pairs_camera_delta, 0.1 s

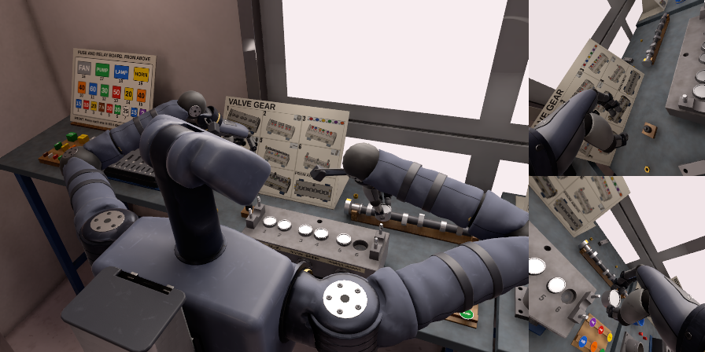R 271 73 990, 34 81 48, 32 -58 75, 28, tips 15 25 124, 24 68 125, 6 68 125, -10 42 56, -22 42 51. L -69 -47 1236, 8 81 58, -90 31 -31, 40, tips 14 -19 124, 24 -75 125, 6 -74 125, -10 -40 66, -21 -39 60. Base. Camera 874, -8 -81 -58

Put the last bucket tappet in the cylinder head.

R: position x=-33 y=+27 z=+22 rotation rx=-0.1 ry=-0.8 rz=-0.6 grip=-15 thumb thumb_x=+2 thumb_y=+19 thumb_z=-5 index index_x=-1 index_y=-11 index_z=-3 middle middle_x=+0 middle_y=-9 middle_z=-3 ring ring_x=+0 ring_y=+0 ring_z=+0 little little_x=+1 little_y=+0 little_z=+0 | L: position x=+0 y=+0 z=+0 grip=+1 thumb thumb_x=+0 thumb_y=+0 thumb_z=+0 index index_x=+0 index_y=+0 index_z=+0 middle middle_x=+0 middle_y=+0 middle_z=+0 ring ring_x=+0 ring_y=+0 ring_z=+0 little little_x=+0 little_y=+0 little_z=+0
